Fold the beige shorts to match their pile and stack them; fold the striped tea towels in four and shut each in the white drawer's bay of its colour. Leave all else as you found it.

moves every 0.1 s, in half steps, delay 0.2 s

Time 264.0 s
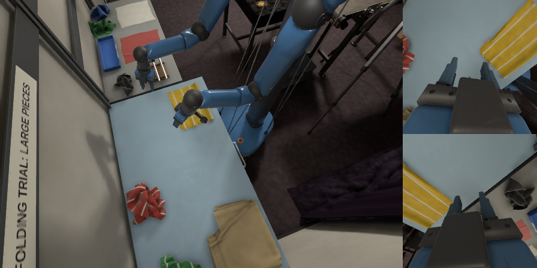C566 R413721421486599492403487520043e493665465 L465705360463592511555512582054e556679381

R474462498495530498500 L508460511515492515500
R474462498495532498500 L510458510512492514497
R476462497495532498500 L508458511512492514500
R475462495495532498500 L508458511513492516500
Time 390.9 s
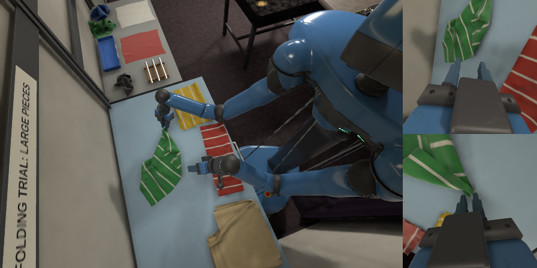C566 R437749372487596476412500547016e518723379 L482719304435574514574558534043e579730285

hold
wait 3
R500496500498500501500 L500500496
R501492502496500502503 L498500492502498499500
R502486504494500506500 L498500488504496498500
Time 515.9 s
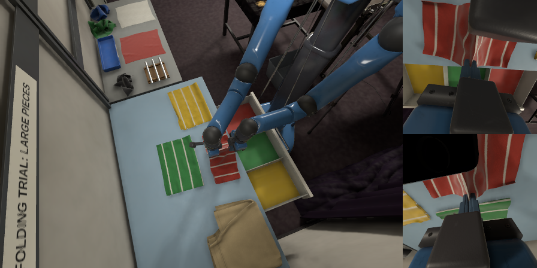C566 R504735327500600500523500403005e543666396 L530735333480598495476500597004e614689368

R500458500e499458498 L500460500e500460500
R500458500e500460500 L500458500e500460500
R500458500e500460500 L500458500e500460500
R500460500e500460500 L500460500e500460500
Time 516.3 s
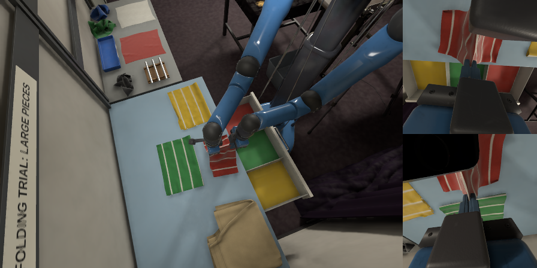C566 R504726327500600500523500403005e543657396 L530725333480598495476500597004e614680368

R501460502e500460500 L501462502e500460500
R501458502e500458500 L501458502e500460500
R500460500e499458498 L500460500e500460500
R500460500e499460498 L500460500e500460500
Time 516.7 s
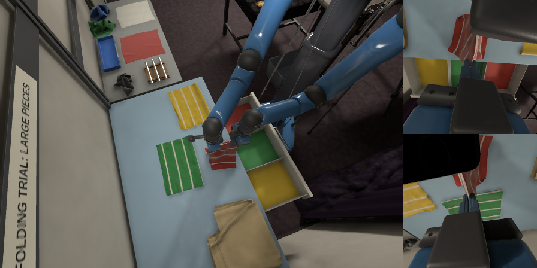C566 R504717327500600500523500403005e543648396 L530716333480598495476500597004e614671368

R500460500e500460500 L500460500e500460500
R502466499e499458498 L500466500e503460501
R503476501e499460498 L503478501e503466501
R501488502e499478498 L503488501
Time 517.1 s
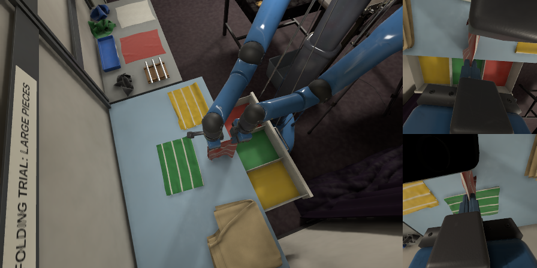C566 R504708327500600500523500403005e543639396 L530707333480598495476500597004e614662368

hold
hold
hold
hold
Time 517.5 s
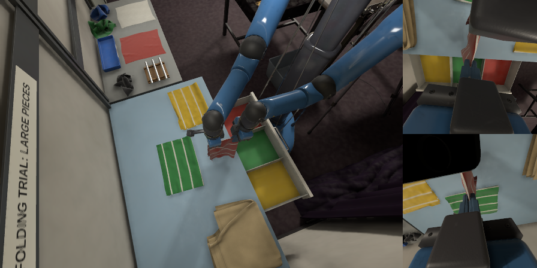C566 R504705327500600500523500403005e543633395 L530704333480598495476500597004e614657368

hold
hold
hold
hold
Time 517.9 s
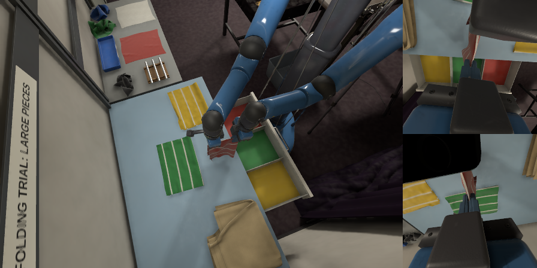C566 R504705327500600500523500403005e543634395 L530704333480598495476500597004e614657368

hold
hold
R500498500
hold
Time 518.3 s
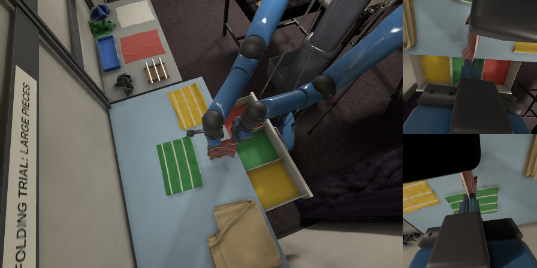C566 R504705327500600500523500403005e543634395 L530704333480598495476500597004e614657368

hold
hold
hold
hold
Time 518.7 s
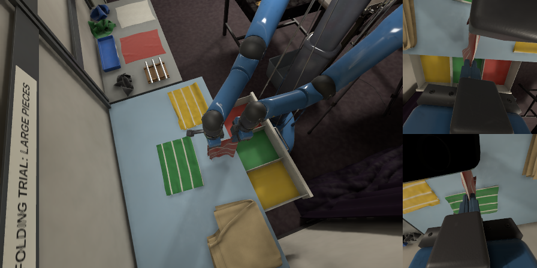C566 R504705327500600500523500403005e543634395 L530704333480598495476500597004e614657368

hold
hold
hold
R502498504 L503498501500502500500
R506498506500504500500 L504498503500504500500
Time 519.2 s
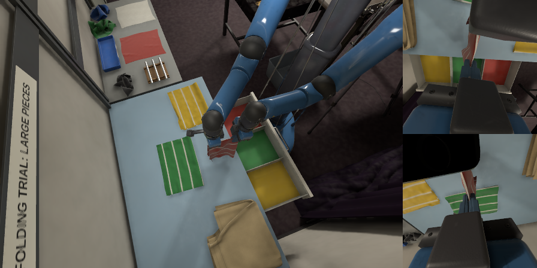C566 R504705327500600500523500403005e543634395 L530704333480598495476500597004e614657368

R508498511500508500500 L510498506500506500500
R511498517500510500500 L515498508500510500500
R517498523500512500500 L518498508498514501500
R519498526500516500500 L520496512498516501500
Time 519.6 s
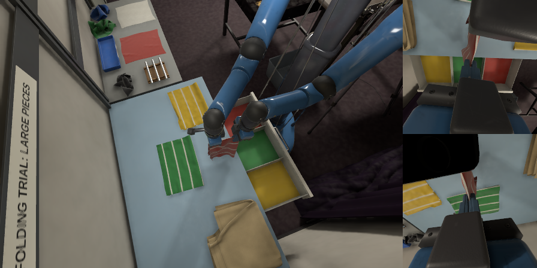C566 R505705328500600500519500402005e544637397 L531704333480598496480500598004e615658368

R522496532499518498500 L522496515499518498500
R522496536499520498500 L525498516499520498500
R521498539500522500500 L521498518500522500500
R521498539500522500500 L522498520498522501500
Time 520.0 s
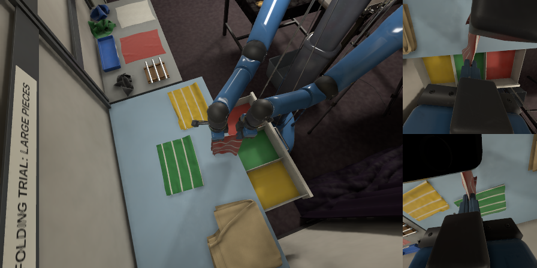C566 R510704336500600499505499400005e549648406 L537703336479598498495501600004e620661370

R524500540497522499500 L520498521497522499500
R523500542496522500500 L520500521497522499500
R521500543496522502500 L519498522496522500500
R519500544497522499500 L518498524494522501500
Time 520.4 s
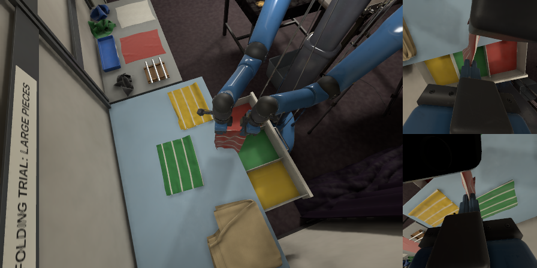C566 R514704343500600497490497401005e553654413 L540703340479598500510502599004e623663372

R519500544496522500500 L516500525494522501500
R519500544496522502500 L513500525496522502500
R518500545496522502500 L511498524496522502500
R517500543496522500500 L509500525496524500500
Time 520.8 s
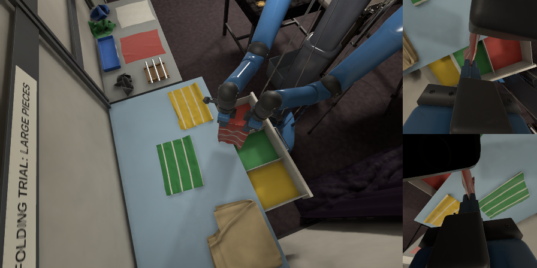C566 R519704353498600494473493404005e558662423 L544703346478598499527507596004e628666375

R517502543496524500500 L507500526495524503500
R517502543496524502500 L507500526496522502500
R517500543497522504500 L505500527496522502500
R517500543496522502500 L504500525496522502500
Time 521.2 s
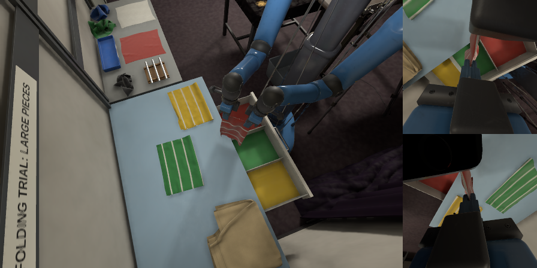C566 R522704363496599491457490410005e564667433 L546703351477597500543510590004e631667378

R516502542498522501500 L504502525496522502500
R516502542498522501500 L505502527498522501500
R514502543498522501500 L504502528499522503500
R509502543498522501500 L501500527499522503500
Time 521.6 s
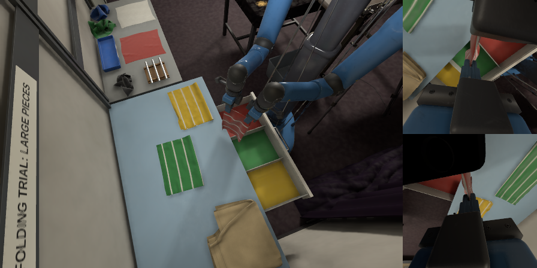C566 R526704374492599489441487421005e570671445 L547704358476597502559513579004e634669380

R509502543501522502500 L499502528498522501500
R509502543501522502500 L496504527500522500500
R509504543500522500500 L493504529500522500500
R508506544500522500500 L491504530500522500500
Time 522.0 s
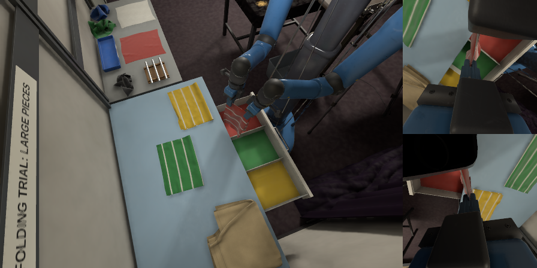C566 R528705382490599490430486430005e574672451 L547704363475597505570514570004e635669381

R508508544502522499500 L489506531500524500500
R505508543502524499500 L488508532502524499500
R504512546502526499500 L487512534502526499500
R504520550501526497500 L484518538502526499500
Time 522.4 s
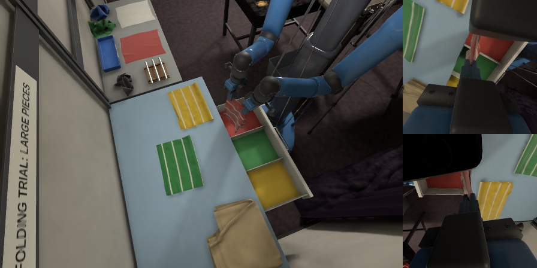C566 R530706392489599492419486443005e579673458 L544706370477597509582514556004e634669382

R503530551501526497500 L481528540501524497500
R497540545503522496500 L481538536501522497500
R493546529503516494500 L481546524502516495500
R491550512502510492500 L484550509504510491500
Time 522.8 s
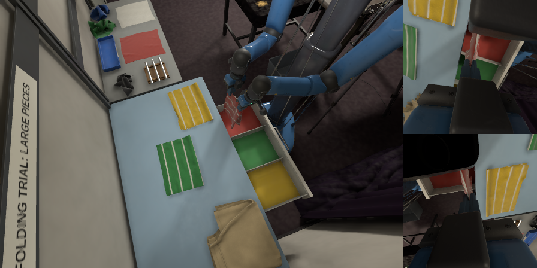C566 R530712403489599495409488460004e584673465 L540711378481597514591512540004e630668383

R487554500504504491500 L484552500504504491500
R484554495504498491500 L484554495502498492500
R483550493503498494500 L483550493502498492500
R482544496502500495500 L481542494
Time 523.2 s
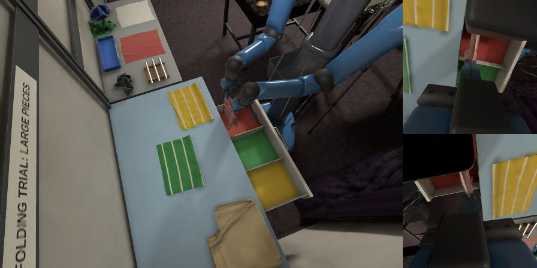C566 R527723405496600499406496465004e584673465 L537723380488598518594505535004e623665383

R479534495 L479534495501500497500
R480528493499500498500 L480530493
R482522492 L482524492
R483518493502500499500 L485518492500500500500
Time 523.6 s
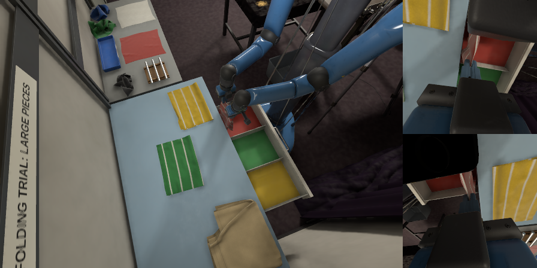C566 R523733404499600500406499465004e580673461 L532732379492598519594501535004e615661381

R488512495 L488510495
R495506498 L494506497
R498502501 L497502499500500500500
R500500500
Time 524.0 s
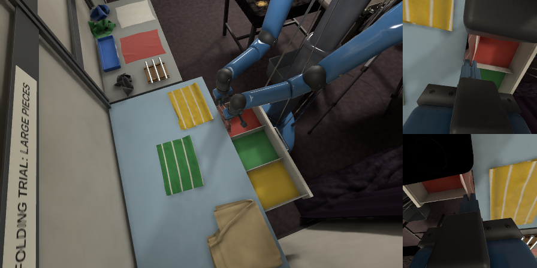C566 R520736402500600501406500465004e577673458 L529736377492598519594500535004e610657380

hold
hold
R500498500499500498500
hold
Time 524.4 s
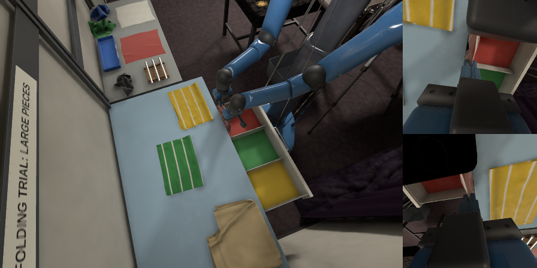C566 R520737402500600501406500465004e577673457 L529736377492598519594501535004e609657380

R500500500
hold
hold
hold
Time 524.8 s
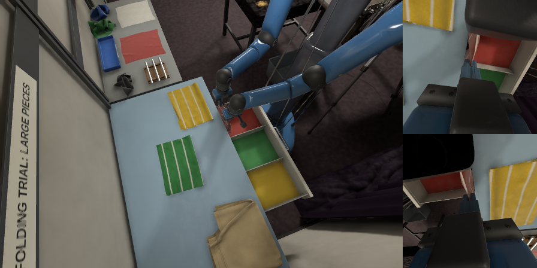C566 R520737402501600500407501464004e577673457 L529736377492598519594500535004e609657380

hold
hold
hold
hold
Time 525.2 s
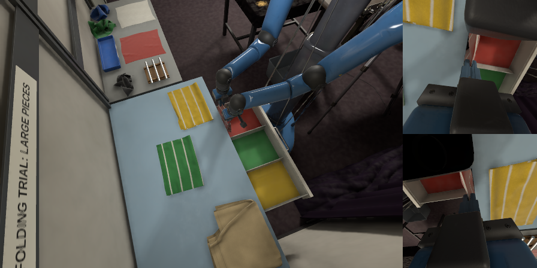C566 R520737402501600500407501465004e577673457 L529736377492598519594500535004e609657380

hold
hold
hold
hold
hold
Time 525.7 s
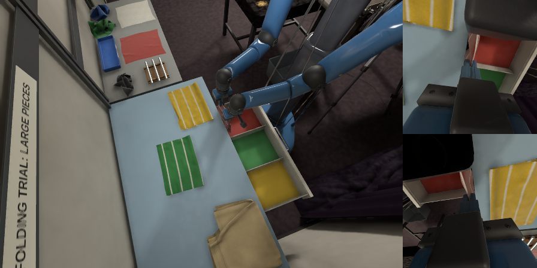C566 R520737402501600500407501465004e577673457 L529736377492598519594500535004e609657380

hold
R497502499 L497502499
R495504498 L494504497
R491508496 L488508495499500498500
R488512495 L486512496
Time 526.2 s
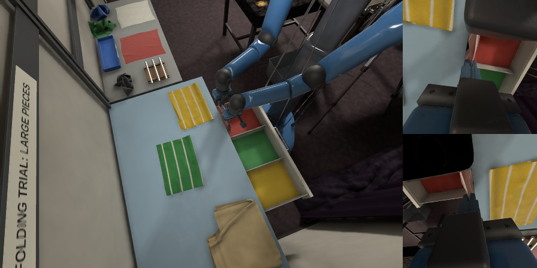C566 R519737402501600500407501464004e577673457 L529737377492598519594500535004e609656379

R492512498 L492512498
R501510502498502501500 L500510500
R517508507497502504500 L517506507499500503500
R533504511498500505500 L533504511498500505500
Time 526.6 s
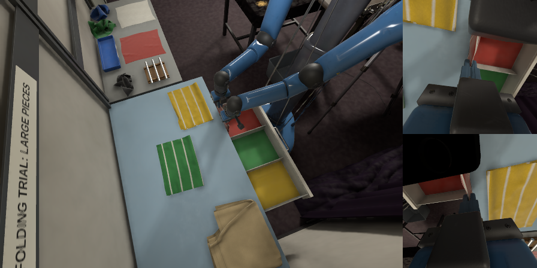C566 R517740401501600500406501465004e575673456 L526739376493598519594500535004e604653379

R542504514498500505500 L542506514498500505500
R543508516498500505500 L542508514498500505500
R539512513498500505500 L540510515498500505500
R536514512498500505500 L537514514498500505500
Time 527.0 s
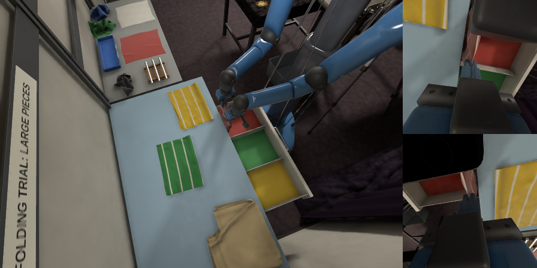C566 R524741404497600499406497465004e580673461 L533740379490598518593503535004e613659381

R532514512497500506500 L533516511499500507500
R532516512497500506500 L533518511498502508500
R533520511497500506500 L532520512497502506500
R533524511498500508500 L531522511497500506500
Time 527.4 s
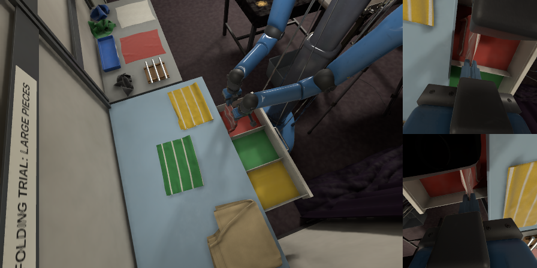C566 R532744407492600497407491465004e587672468 L541744382485597517593509536004e626666383

R531524511498500508500 L530524509498500508500
R528526510498500505500 L530526509499500507500
R528526510497500504500 L528528510500500504500
R528526510497500504500 L528528510499500503500
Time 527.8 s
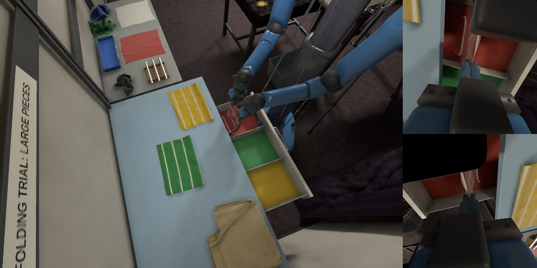C566 R540750409486599495407485465004e591671477 L549750385479597514592515535004e637670386

R528528510 L528528510499500503500
R525528509 L528526510
R525528509 L526526511
R528528510 L527528508
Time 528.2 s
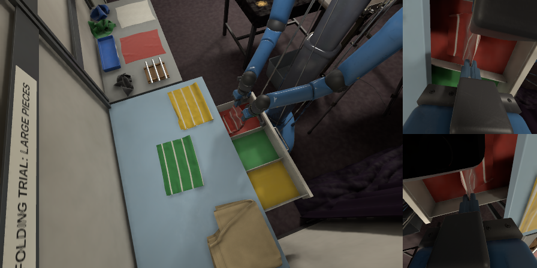C566 R545756411484599494408483465004e591670480 L554755387477596514592517535004e642671387

R527528508 L525530509
R525528509 L525530509
R525528509 L525530509
R525528509 L525528509
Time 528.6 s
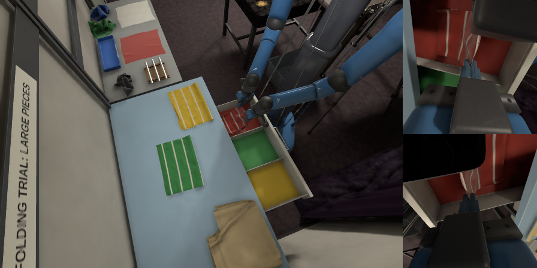C566 R551762413484599494408483465004e590670482 L560762389477596514592517535004e645672387

R524530507501500497500 L525528509499500498500
R523530508 L524530507501500497500
R523530508501502497500 L523530508503500496500
R522528506502502495500 L520528507502500495500
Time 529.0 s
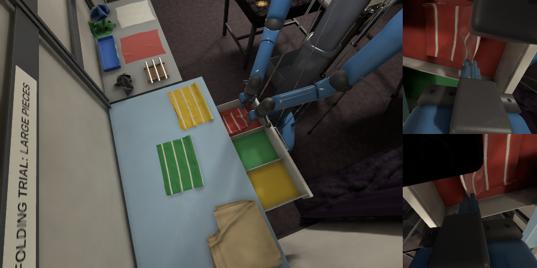C566 R557769415485599494408484465004e588670483 L566768391478597514592516535004e648672388

R519526506502500495500 L519528506
R516526505502500495500 L516526505500500496500
R515524506502500495500 L515522506502500495500
R512520505 L512518505503502496500
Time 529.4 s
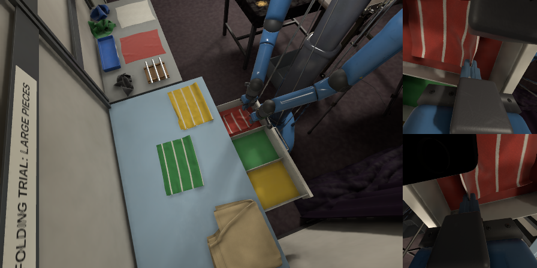C566 R561775417488599496407488465004e587670482 L570775392481597515593513535004e647672388

R511516503501500497500 L511518503503502496500
R508512502500500496500 L508514502
R505508502501500497500 L505508502501500497500
R503506501 L503504501
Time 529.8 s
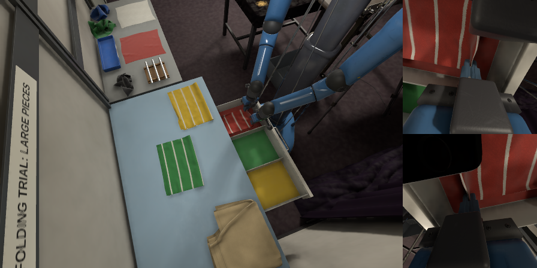C566 R564780418491600497407491465004e585671480 L573779393484597517593509535004e644671388

hold
hold
L500500500
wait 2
R503502501501500497500 L503502501499500498500
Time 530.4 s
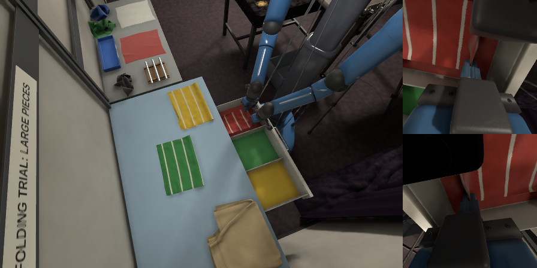C566 R564781418492600497407491465004e585671479 L573780393485597517593508535004e643671388

R504504503502500495518 L504506503501498497518
R502504504502500495500 L504506503503498496500
R504502503503500496500 L503502501502500495500
R505502502503500496500 L503500501
